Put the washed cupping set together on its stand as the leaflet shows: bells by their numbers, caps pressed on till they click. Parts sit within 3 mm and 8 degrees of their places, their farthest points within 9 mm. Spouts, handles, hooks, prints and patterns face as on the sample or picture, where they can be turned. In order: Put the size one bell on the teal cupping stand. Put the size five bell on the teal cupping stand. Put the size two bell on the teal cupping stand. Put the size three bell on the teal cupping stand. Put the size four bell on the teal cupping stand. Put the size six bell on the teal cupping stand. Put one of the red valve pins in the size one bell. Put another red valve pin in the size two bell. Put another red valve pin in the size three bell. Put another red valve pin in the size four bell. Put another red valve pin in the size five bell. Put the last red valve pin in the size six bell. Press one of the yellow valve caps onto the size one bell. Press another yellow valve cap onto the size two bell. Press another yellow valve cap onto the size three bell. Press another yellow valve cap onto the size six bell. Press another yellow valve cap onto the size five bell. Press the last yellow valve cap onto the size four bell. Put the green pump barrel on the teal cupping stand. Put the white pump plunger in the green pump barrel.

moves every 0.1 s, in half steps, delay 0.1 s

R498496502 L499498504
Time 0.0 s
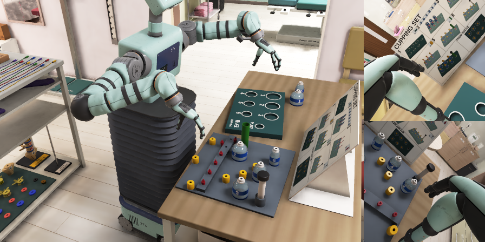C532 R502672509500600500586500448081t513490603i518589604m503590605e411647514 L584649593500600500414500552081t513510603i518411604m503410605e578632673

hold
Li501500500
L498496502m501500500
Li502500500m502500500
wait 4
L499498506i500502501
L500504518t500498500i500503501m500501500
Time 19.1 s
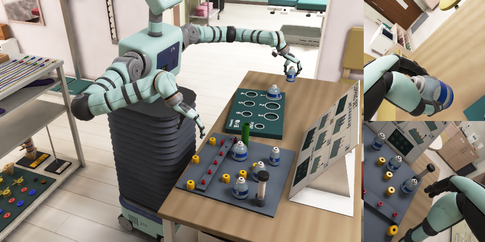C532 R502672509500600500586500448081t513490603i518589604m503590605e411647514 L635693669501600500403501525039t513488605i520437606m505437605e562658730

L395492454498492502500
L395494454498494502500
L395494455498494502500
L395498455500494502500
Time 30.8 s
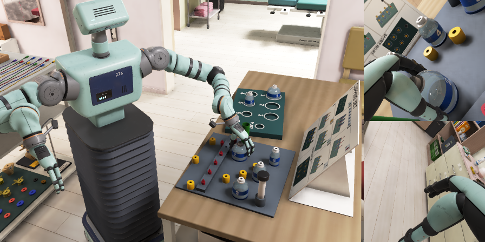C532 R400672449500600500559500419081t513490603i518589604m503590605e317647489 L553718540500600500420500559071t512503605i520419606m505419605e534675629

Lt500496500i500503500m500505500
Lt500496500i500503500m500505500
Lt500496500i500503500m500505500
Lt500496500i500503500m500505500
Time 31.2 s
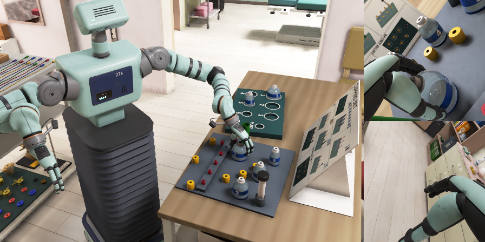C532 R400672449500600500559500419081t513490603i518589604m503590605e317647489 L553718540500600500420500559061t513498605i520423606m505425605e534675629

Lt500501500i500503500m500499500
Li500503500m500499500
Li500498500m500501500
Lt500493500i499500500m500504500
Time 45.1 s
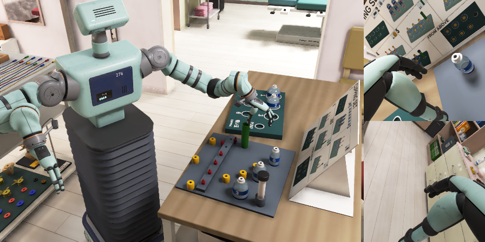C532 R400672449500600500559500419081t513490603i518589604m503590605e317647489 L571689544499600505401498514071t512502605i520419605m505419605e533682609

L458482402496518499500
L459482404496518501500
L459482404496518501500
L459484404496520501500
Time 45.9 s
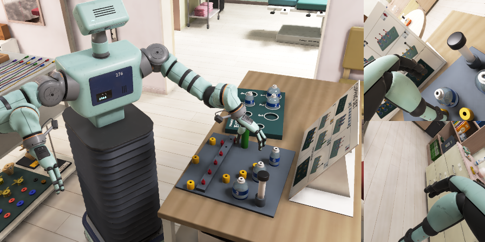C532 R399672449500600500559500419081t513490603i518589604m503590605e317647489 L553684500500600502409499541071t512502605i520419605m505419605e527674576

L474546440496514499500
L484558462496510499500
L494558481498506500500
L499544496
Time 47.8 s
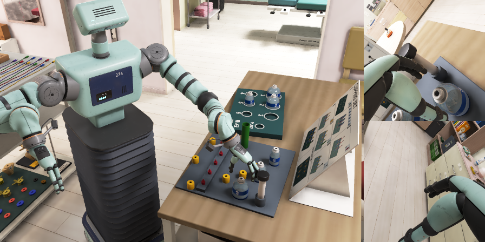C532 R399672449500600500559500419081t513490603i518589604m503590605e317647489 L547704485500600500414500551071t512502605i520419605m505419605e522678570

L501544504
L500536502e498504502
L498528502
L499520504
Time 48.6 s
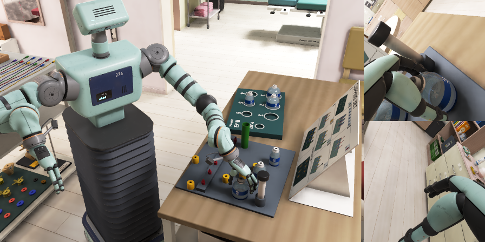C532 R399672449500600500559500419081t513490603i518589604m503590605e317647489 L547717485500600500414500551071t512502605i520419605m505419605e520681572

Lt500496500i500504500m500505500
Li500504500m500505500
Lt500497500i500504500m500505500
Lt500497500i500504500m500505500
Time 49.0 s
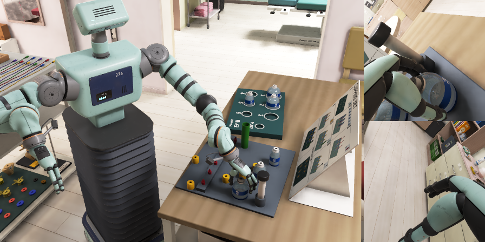C532 R399672449500600500559500419081t513490603i518589604m503590605e317647489 L547717485500600500414500551063t512499605i520423605m505424605e520681572

Lt500497500i500504500m500505500
Lt500497500i500504500m500505500
Lt500497500i500504500m500505500
Lt500497500i500505500m500505500
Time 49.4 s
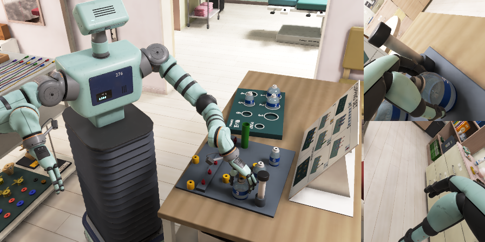C532 R399672449500600500559500419081t513490603i518589604m503590605e317647489 L547717485500600500414500551055t512496605i520428605m505430605e520681572

Lt500501500i500505500m500499500
Li500499500m500501500
Lt500494500i500501500m500503499
Lt501488500i499504500m500506499
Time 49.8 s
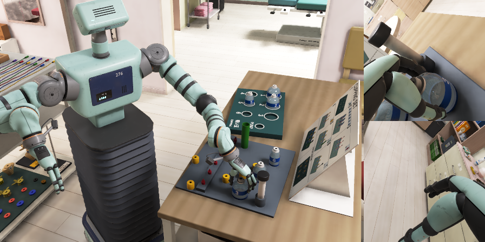C532 R399672449500600500559500419081t513490603i518589604m503590605e317647489 L547717485500600500414500551054t512497605i520430606m505431605e520681572

Lt501485500i499507500m500507499
hold
Lt500486499i500507499m500508498
hold
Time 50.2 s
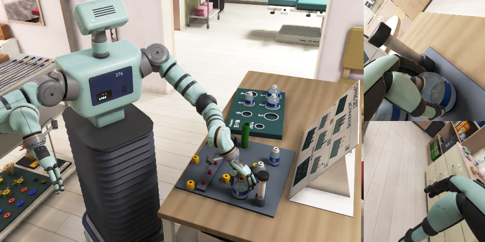C532 R399672449500600500559500419081t513490603i518589604m503590605e317647489 L547717485500600500414500551051t513495605i520431606m505431605e520681572

hold
Lm500507499
L501494504
L501478504
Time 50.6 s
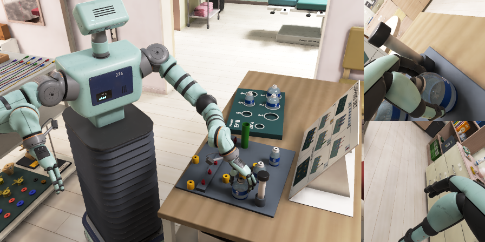C532 R399672449500600500559500419081t513490603i518589604m503590605e317647489 L547717485500600500414500551051t513495605i520432605m505432605e520681572

L502458508500498500500
L506438519500496500500
L513424536500494500500
L524426558500490500500
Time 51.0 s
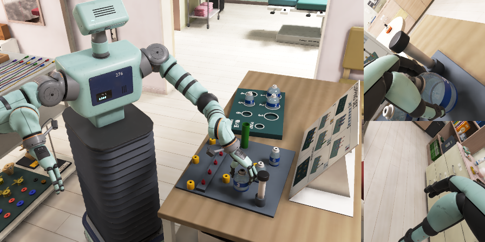C532 R399672449500600500559500419081t513490603i518589604m503590605e317647489 L548707488500600500413500549051t512495605i521431605m505432605e522680573

L534436579500486500500
L539448592500484500500e529500553
L542462598502484502500
L542472600502484502500
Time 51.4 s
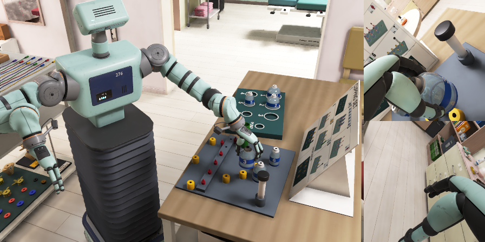C532 R399672449500600500559500419081t513490603i518589604m503590605e317647489 L555695505500600499408501540051t512495605i521431605m505432605e527680582

L543478602502484500500
L543480602502482500500
L543480604502482502500
L543478602500484502500
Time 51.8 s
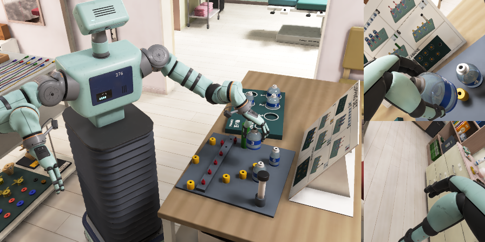C532 R399672449500600500559500419081t513490603i518589604m503590605e317647489 L565690526500600499404500528051t512495605i521431605m505432605e532681597

L543478602500484500500
L543480602502484500500
L543480602502484500500
L542478600500482500500
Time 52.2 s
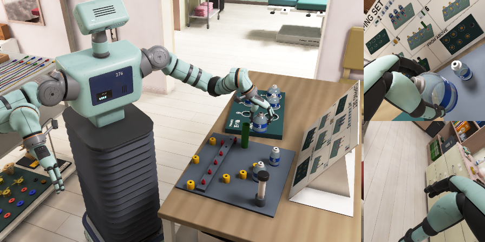C532 R400672449500600500559500419081t513490603i518589604m503590605e317647489 L574686548500600499401500517051t512495605i521431605m505432605e534680613

L542478600500482500500
L542478600502484500500
L540478600502484502500
L540480600502484500500
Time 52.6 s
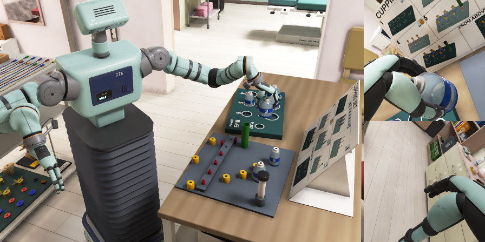C532 R400672449500600500559500419081t513490603i518589604m503590605e317647489 L584682570500600499400500504051t512495605i521431605m505432605e534677628

L540480600502484500500e490492543
L540482600500484500500
L542490598500484500500
L539510594502484500500
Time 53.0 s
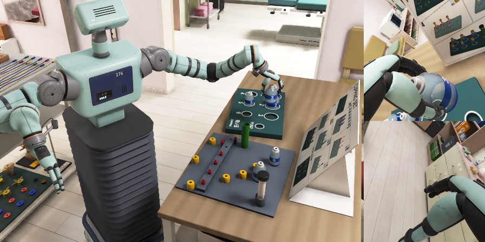C532 R400672449500600500559500419081t513490603i518589604m503590605e317647489 L593678591499600499400499492051t512495605i521431605m505432605e532674639

L535534585502484500500
L528560570502484500500t502486500i499506500
L521578553502484500500
L513584534502486498500
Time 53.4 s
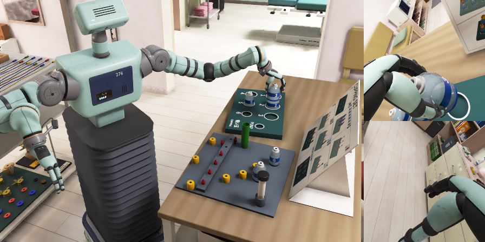C532 R400672449500600500559500419081t513490603i518589604m503590605e317647489 L601688608499600499402499481051t513495605i520431605m505432605e527677645

L506580519500490498500
L500568510500494500500
L499552506502496500500
L498538502t499486499i499507499
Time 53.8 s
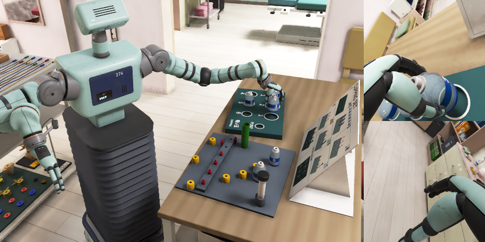C532 R400672449500600500559500419081t513490603i518589604m503590605e317647489 L602705612499600499403499474051t514495605i520431606m505432605e522684647

L498526500
L498512500
hold
hold
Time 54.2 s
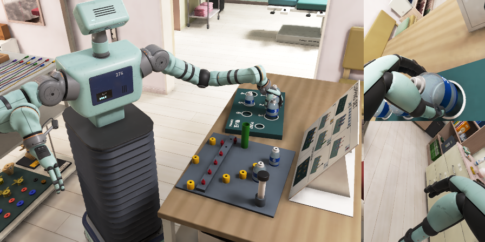C532 R400672449500600500559500419081t513490603i518589604m503590605e317647489 L603710612499600500404499473051t513495605i520431605m505432605e521686647

hold
hold
hold
L498496498
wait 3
L498502500
L498506500
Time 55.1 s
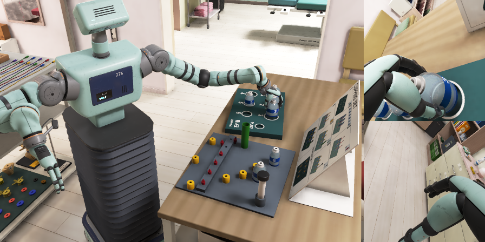C532 R400672449500600500559500419081t513490603i518589604m503590605e317647489 L602710612499600500404499474051t513495605i520431605m505432605e521686647

L498508502502500500500
L498506502
L498502500
hold
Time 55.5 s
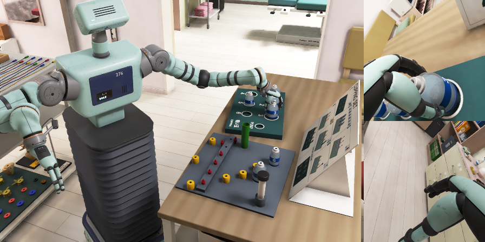C532 R400672449500600500559500419081t513490603i518589604m503590605e317647489 L602712612499600501404500474051t513495605i520431605m505432605e520687647

hold
L498502502
L496506503
L496508503
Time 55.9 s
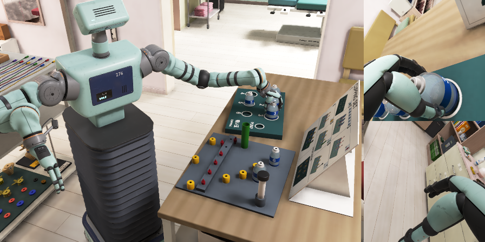C532 R400672449500600500559500419081t513490603i518589604m503590605e317647489 L602713612499600501404500473051t513495605i520431605m505432605e520687647

L498510502
L498510502
L498510502
hold
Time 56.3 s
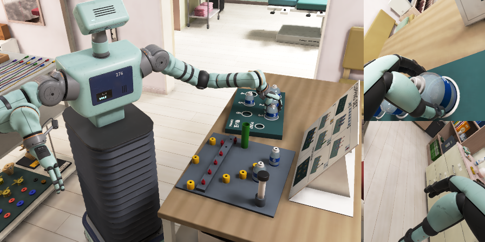C532 R400672449500600500559500419081t513490603i518589604m503590605e317647489 L602716612499600501404500473051t513495605i520431605m505432605e519688647

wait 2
Lt500493500i500503500m500503500
Lt499500500i500501500m500501500
Lt500501500i500499500m500499500
L498498500t500501500i500498500m500498500
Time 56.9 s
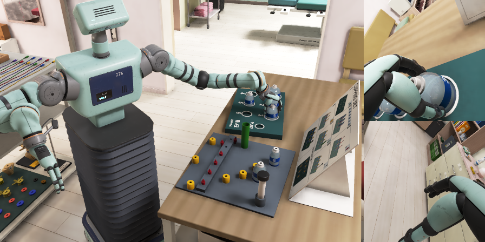C532 R400672449500600500559500419081t513490603i518589604m503590605e317647489 L602716612499600501404500473052t512496605i520431605m505431605e519688647

Lt500501500i500497500m500497500
Lt500502500i500497500m500497500
Lt500506500i500492500m500491500
Lt500504500
Lt500501500
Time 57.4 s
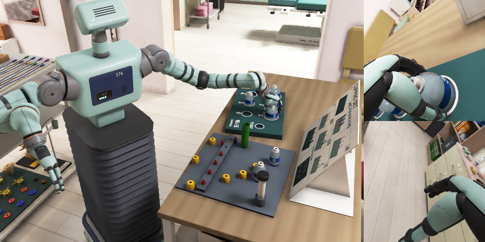C532 R400672449500600500559500419081t513490603i518589604m503590605e317647489 L602716612499600501404500474064t512501605i520424605m505424606e519688647

hold
L498486500
L498468500
L498456502
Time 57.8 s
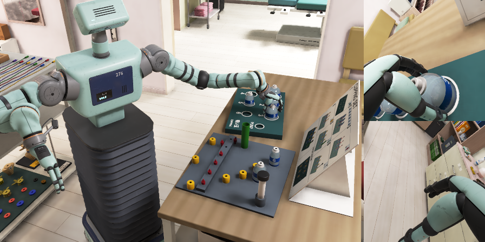C532 R400672449500600500559500419081t513490603i518589604m503590605e317647489 L602715612499600501404500474067t512501605i520421605m505421605e519688647

L498450502
L497456496
L495468487
L490476471t501499500i500501500m500501500
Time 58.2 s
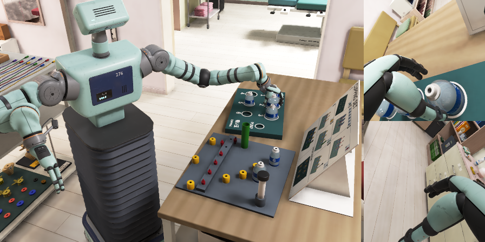C532 R400672449500600500559500419081t513490603i518589604m503590605e317647489 L602706611500600501404500473067t512501605i520421605m505421605e521685646

L482480451500502500500t501494501i500503501m500503500
L476484429500504500500t500499500i500501500m500501500
L471486414500506500500t500495500i500503500m500503500
L469488404500508500500t500501500i500499500m500499500
